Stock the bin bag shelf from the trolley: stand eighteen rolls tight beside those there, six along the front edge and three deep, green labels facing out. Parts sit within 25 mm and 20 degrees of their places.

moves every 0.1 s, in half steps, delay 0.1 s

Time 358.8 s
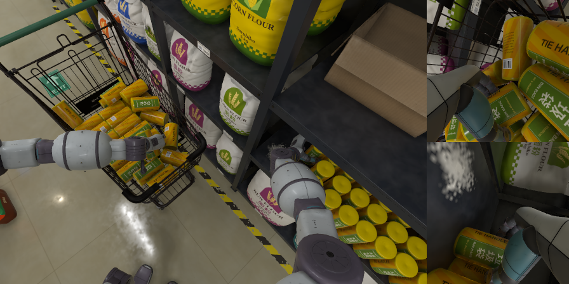C563 R616721353591540493507501600076t522508653i530605654m506605654e556626241 L423744369449580532423474442072t521490653i530398655m506397654e325655312

Rt500501500 Lt500499500i500501500m499500500
Lt500491500i500505500m500502500
Lt501482499i500510499m500504499
Lt501476498i500515499m500507499
Li500515498
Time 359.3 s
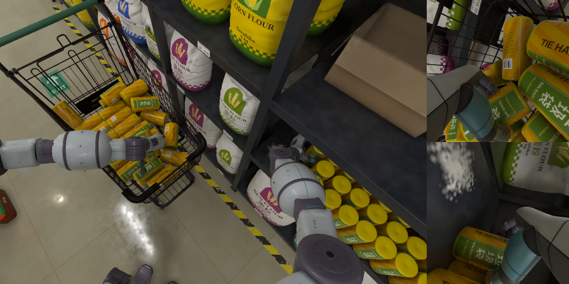C563 R616721353591540493507501600080t522508653i530608654m505609654e556626241 L423744369449580532423474442066t521486653i530400655m506399654e325655312

R490496499 L503488498t501477497i500518498m500511499
R474490495 L509470495t501477497
R450482495e515480493 L515442493i500517498e498480515
R426476493e513476494 L519414489e497472523
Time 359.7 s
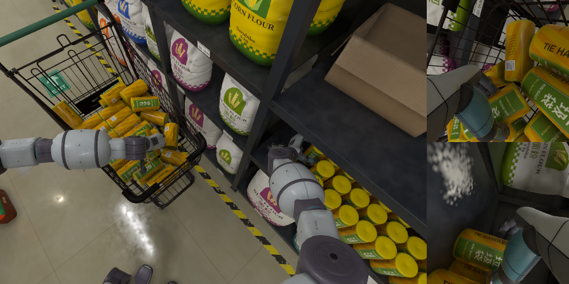C563 R612719353591540493507501600080t522508653i530608654m505609654e557625240 L424740368449580532423474442059t521483653i530403655m506403654e325655313

R405476482e517480485 L522402487509508506500e502472522
R394482456e522486470 L524404490524520516500e508476521
R389488436e523490465 L524416490535528523500e514482520
R389488429e522494466 L524422493540532527500e516484518
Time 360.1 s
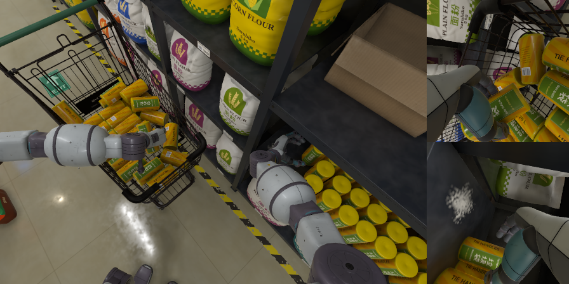C563 R592715346591541494506501600080t522508653i530608654m505609654e561621236 L429720367448572546419475447055t521480653i530405655m506404654e325649317

R388488427500502500500e516498469 L522428494540532527500t501477496i499518497m500511498e515484517
R388488427501502502500e512502474 L522434494540532527500e515484517
R397462441506498510500e520486464 L521432497541532529500e513482518
R412426459516492526500e535464442 L521432497539532530500e510478517
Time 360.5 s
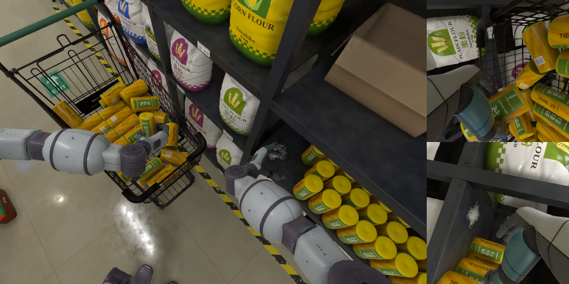C563 R565710330590544496505499600080t522508653i530608654m505609654e567619226 L434702367452539579412472461052t522480653i529407655m506407654e328645322

R422398479523490535500e540450431 L520432498539530530500e508474516
R420394492525488538500e534454440 L520432498539530530500e503472517
R412404504523488538500e524466455 L519436496539530533500e499472517
R408406514523490538500e515474470 L517434501539530533500e496468516
